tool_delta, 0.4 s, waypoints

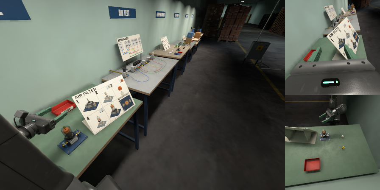R -437 394 401, 13 21 97, 97 17 -17, 76. Base. Camera 677, 0 58 81, 100 0 0

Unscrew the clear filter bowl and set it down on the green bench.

R484498506486478590500 B500500500
